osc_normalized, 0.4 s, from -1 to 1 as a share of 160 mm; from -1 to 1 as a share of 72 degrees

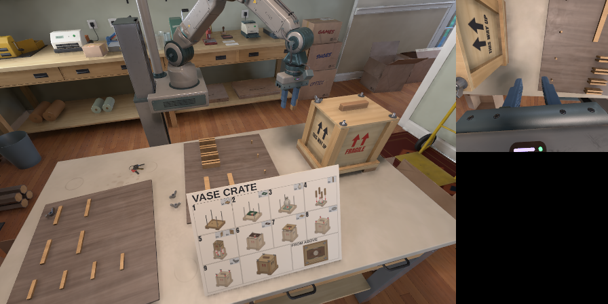R 443 -458 276, 0 -1 -100, -99 -13 0, 34. Base. Camera 57 -1146 687, 15 74 -66, 98 -22 -3

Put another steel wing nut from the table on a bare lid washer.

[-0.507, -0.178, -0.232, -0.001, 0.006, 0.187, 0.38, 0.000, 0.000, 0.000]
